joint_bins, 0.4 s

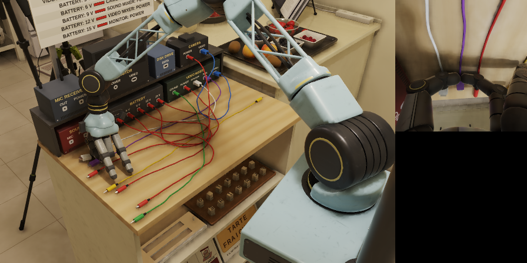R joints 25 61 43 90 -37 48 -142, 784 78 5, -6 18 -98, -98 18 9, 0, tips 0 -14 158, 30 122 160, 0 9 160, -30 124 157. Torso joints 493. Camera -56 687 832, 48 -66 -59, -81 -59 0

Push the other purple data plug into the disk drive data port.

130 123 131 130 130 131 127 0 128 129 127 128 120 135 128 126 127 128 120 134 128
